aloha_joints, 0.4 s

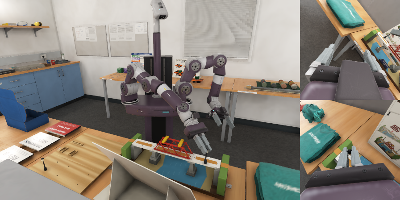R joints -47 34 67 14 -59 16 -113, 565 269 164, 73 42 -54, 50 -86 0, 14. L joints 100 21 47 121 -82 -67 12, 221 444 108, 89 22 -41, 38 -86 36, 94. Torso joints 651. Base. Camera 1255 122 651, -93 -13 -35, -13 99 -3
[1.750, 0.374, 0.827, 2.108, -1.434, -1.167, 0.217, 1.00, -0.812, 0.589, 1.171, 0.248, -1.022, 0.280, -1.981, 0.14, 0.651, 0.000, 0.000, 0.000]

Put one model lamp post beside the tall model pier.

[1.750, 0.374, 0.827, 2.108, -1.434, -1.167, 0.217, 1.00, -0.812, 0.589, 1.172, 0.248, -1.022, 0.280, -1.981, 0.29, 0.650, 0.000, 0.000, 0.000]
